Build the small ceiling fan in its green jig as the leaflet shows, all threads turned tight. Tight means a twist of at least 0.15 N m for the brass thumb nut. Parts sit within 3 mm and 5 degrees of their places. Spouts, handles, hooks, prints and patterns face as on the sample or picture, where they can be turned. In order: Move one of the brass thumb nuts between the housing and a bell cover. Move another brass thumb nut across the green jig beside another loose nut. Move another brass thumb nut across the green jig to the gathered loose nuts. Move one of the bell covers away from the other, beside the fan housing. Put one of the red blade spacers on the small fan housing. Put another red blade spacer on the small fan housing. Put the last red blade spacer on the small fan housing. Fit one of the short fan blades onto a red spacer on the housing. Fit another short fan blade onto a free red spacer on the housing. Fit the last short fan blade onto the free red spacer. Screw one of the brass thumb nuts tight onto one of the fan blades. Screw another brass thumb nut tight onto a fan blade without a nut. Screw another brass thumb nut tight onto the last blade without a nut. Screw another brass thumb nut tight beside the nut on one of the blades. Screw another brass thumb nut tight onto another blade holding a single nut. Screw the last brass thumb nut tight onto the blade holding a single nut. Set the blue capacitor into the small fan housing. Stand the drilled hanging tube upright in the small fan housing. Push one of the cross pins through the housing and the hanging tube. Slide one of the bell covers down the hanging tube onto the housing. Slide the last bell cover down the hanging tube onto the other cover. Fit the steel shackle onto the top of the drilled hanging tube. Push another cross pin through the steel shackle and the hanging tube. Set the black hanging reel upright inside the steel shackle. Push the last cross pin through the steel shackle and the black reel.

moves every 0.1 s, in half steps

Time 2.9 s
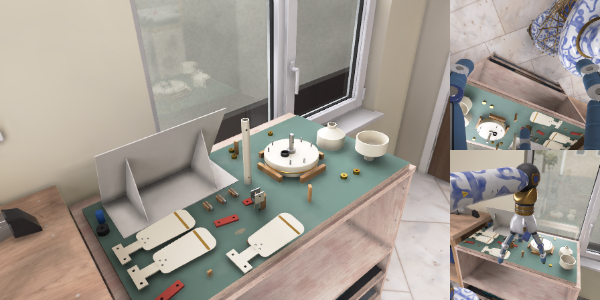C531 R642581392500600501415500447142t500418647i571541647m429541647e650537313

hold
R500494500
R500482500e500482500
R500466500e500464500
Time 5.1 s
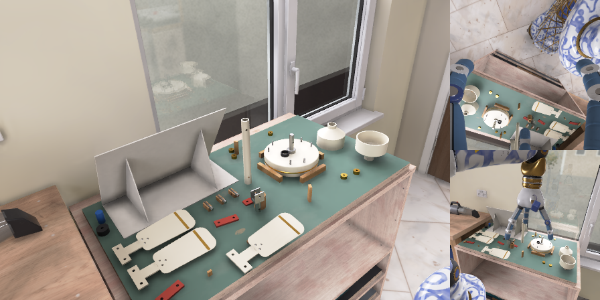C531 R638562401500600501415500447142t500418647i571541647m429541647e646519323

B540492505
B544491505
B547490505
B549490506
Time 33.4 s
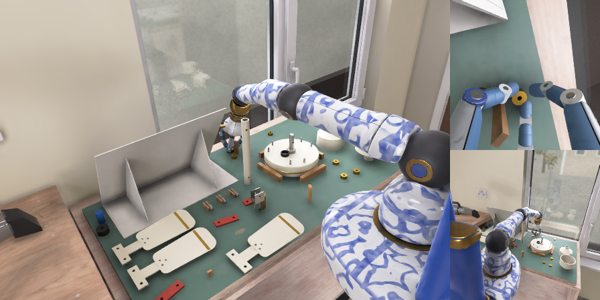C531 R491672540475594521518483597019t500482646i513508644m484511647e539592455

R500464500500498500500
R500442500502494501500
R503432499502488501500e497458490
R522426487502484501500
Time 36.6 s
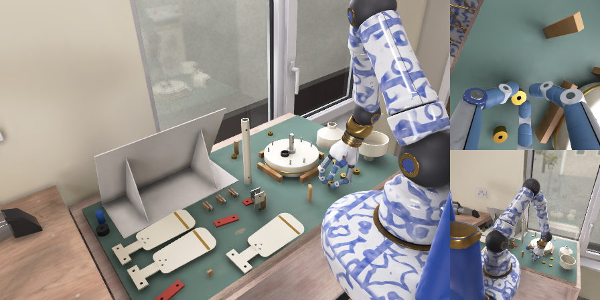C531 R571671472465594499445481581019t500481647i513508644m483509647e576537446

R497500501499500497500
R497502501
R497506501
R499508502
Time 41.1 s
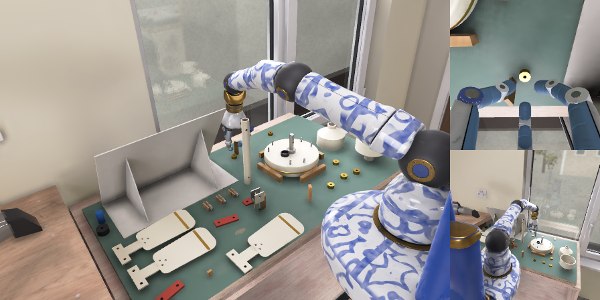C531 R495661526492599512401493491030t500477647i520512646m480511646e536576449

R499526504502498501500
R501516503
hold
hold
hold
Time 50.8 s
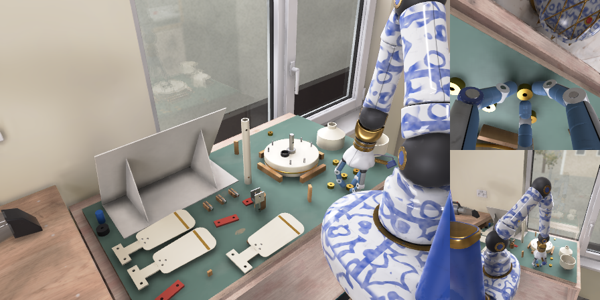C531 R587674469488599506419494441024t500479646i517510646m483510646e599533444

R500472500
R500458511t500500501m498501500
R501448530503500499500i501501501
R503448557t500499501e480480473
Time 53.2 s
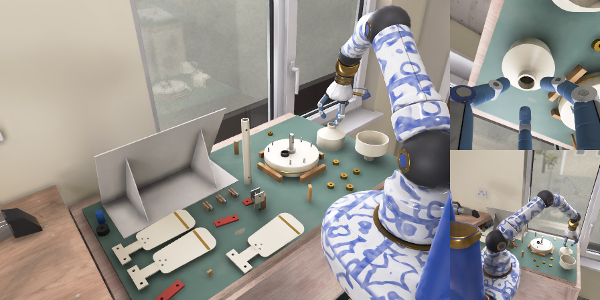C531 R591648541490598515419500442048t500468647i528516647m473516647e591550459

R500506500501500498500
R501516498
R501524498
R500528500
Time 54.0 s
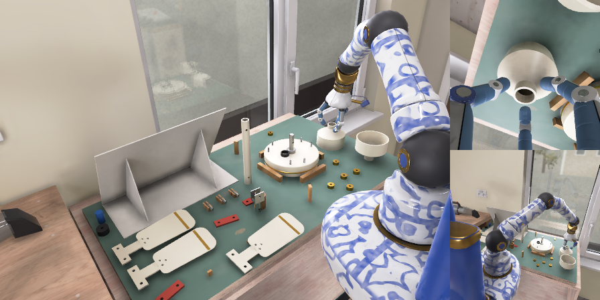C531 R591655541491598515419501442048t500468647i528516647m473516647e591554461

hold
Rt500503500i496498500m503498500
Rt500509500i492495500m508495500
Rt500512500i489494500m510494500
Rt500502499i497498499m503498499
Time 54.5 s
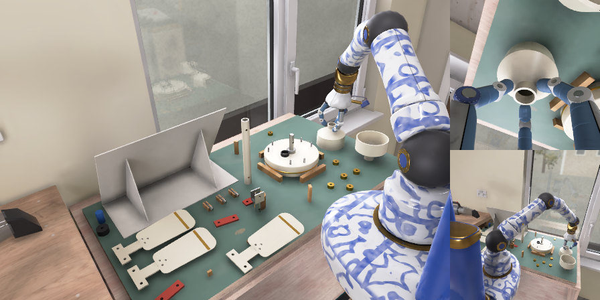C531 R591655541491598515419501442034t500476647i522512647m478513647e591554461

Rt500506498i491495497m508495497
Rt500510495i486492493m514492493
Rt500513495i483490492m517491492
Ri484491492
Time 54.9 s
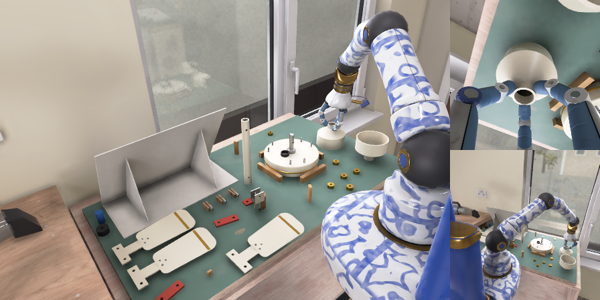C531 R591655541491598515419501442029t500477646i519511646m480511646e591554461

Rt500508497i490494495m511495495
hold
hold
R500482500
R500462500e492482488
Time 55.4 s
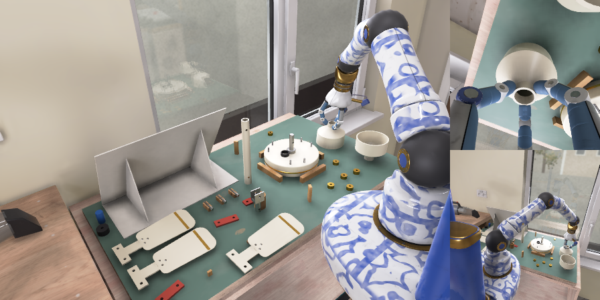C531 R591653541491598515419501442029t500477646i519511646m481511646e591553461

R500440500
R496432500500502500500
R477436510500506500500t500509497i488493495m512493495
R452454520500512500500t500511496i487493494m513492494
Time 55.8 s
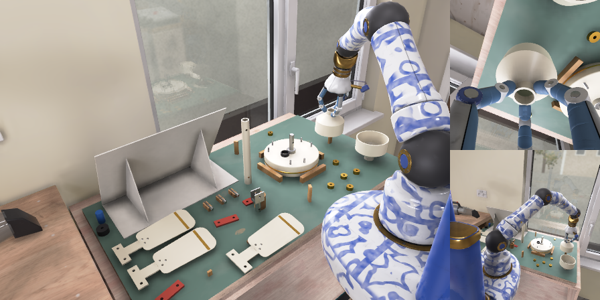C531 R588640542491598516417501444029t500477646i519511646m481511646e589548458

R426486529499516502500t500512495i485492493m515491493
R412512534499516502500
R409526535500516500500
R414530533500516500500m515492492
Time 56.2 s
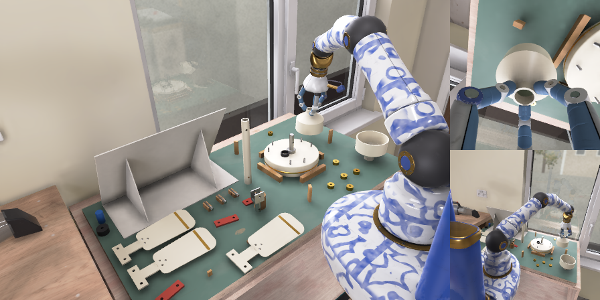C531 R569642550492598516411500455028t500478646i519511646m481511646e580555461

R424530528499514502500
R434530526501512503500
R450530519501512503500
R463530513502510501500
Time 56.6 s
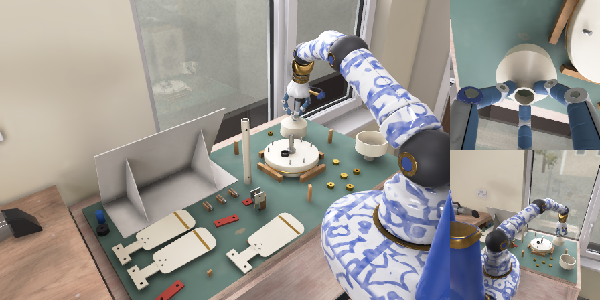C531 R557648554493598516407499462028t500478646i519511646m481511646e573567466

R482528508
R495524502
R500514500t500510496i488492494m512493494
Rt500508497i491494496m510495496
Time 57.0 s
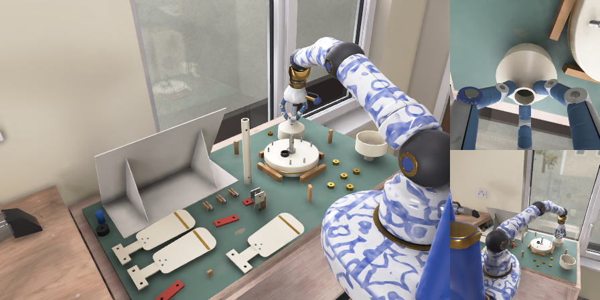C531 R555653555493598517407500464028t500478646i519511646m481511646e571571467

R500500500
hold
hold
R502500501496500499500
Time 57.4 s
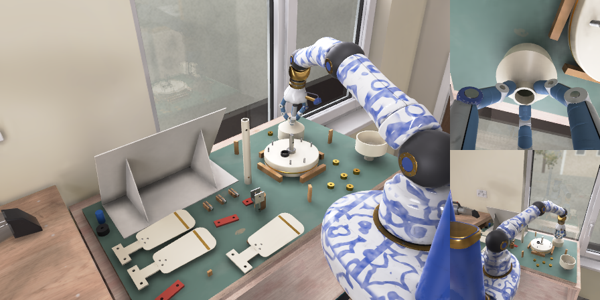C531 R555653555493598517407500464029t500478646i519511646m481511646e571571467

R502500501494500498500
R502504501
R500508500
R500510500
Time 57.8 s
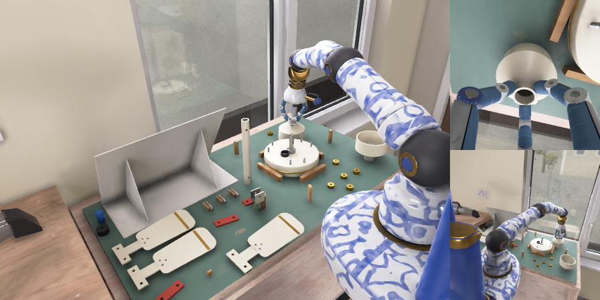C531 R555654555494599514407500464029t500478646i519511646m481511646e571575468

R500510500
R500506500
R500498500t500509496i489493494m512493494
R500498500t500510496i488492494m513492494
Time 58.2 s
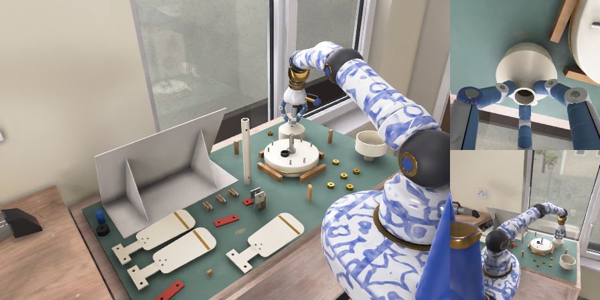C531 R555655556494599514407500464028t500478646i519511646m481511646e571575468

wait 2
Rm513493494
hold
R500500500t500509497i489493495m512494495
Rt500504499i495497498m505497498
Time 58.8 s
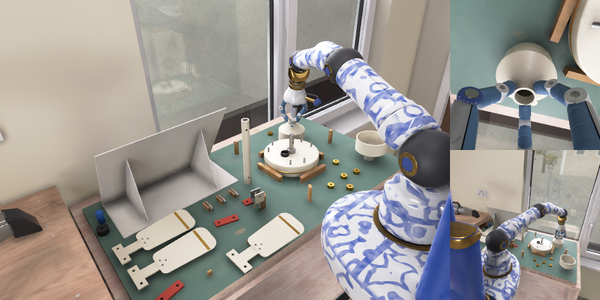C531 R555655555494599515407500464028t500478646i519511646m480511646e571575468

Rt500499500i501500500m499500500
Ri501501500
Rt500498500i501501500m499501500
Rt500498500i502501500m498501500
Rt500496500i503502500m497502500
Rt500495500i505503500m496503500
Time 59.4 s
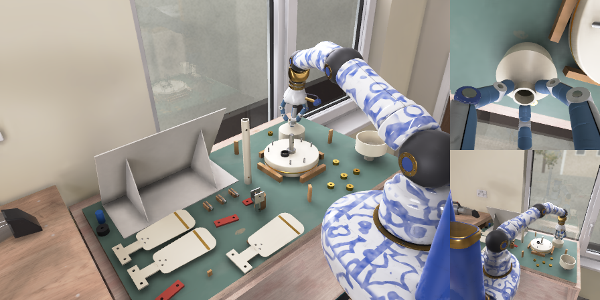C531 R555655555494599515407500464035t500474646i522513646m478513646e571575468

Rm496502500
Ri503502500
Rt500499500i502501500
Rm499501500
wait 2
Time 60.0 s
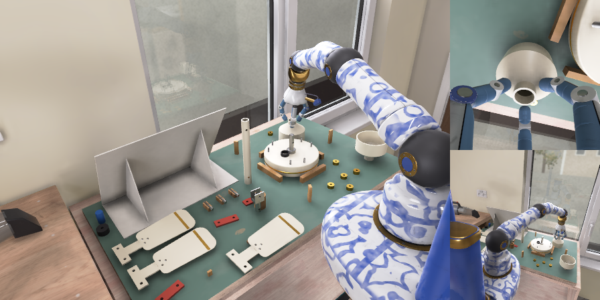C531 R555655555494599515407500464045t500470646i526515646m474515646e571575468

R500482500
R500464496
R494452478498498499500
R484450457498496499500
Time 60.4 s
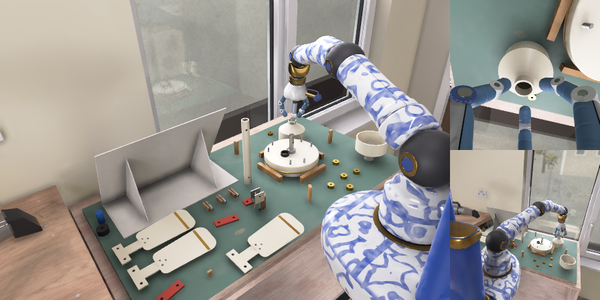C531 R555649554494599514407500464045t500470646i526515646m473515646e571570466

R474454430499494497500
R469464409499492497500
R467472397499492497500
R466480394499492497500
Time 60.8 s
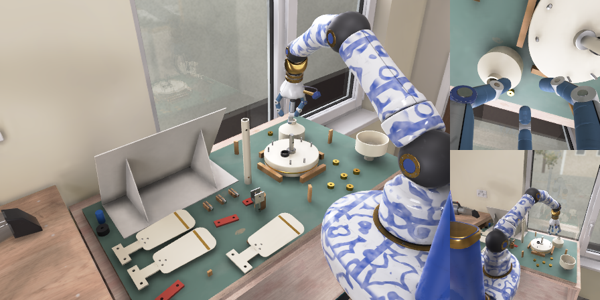C531 R549641536494599514409501459045t500470646i526515646m473515646e567549454

R467486393499492497500
R468492391498494499500
R471498392496494499500
R472502390497492497500
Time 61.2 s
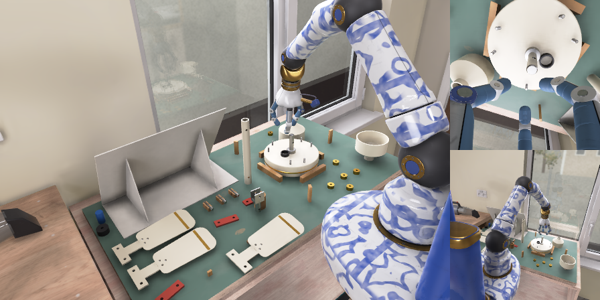C531 R543640516494599514411501455045t500470646i526515646m473515646e565534439

R472506390499492497500
R471508392499494497500
R469508393497494497500e487472441
R465510396497492497500
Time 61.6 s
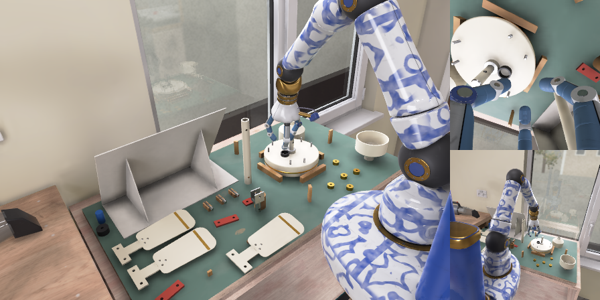C531 R535641490496599514413503450045t500470646i526515646m473515646e564526426

R459512396499492497500
R453512400499494497500
R442514407497494497500
R431514413497494497500
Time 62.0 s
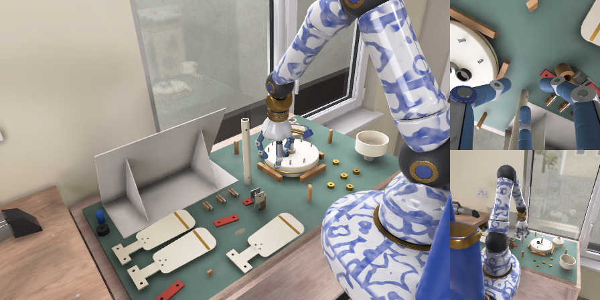C531 R525644469497599513416504446045t500470646i526515646m473515646e560523415

R424516419497494497500
R423516423497494497500
R421518426497494497500
R418522429497494497500
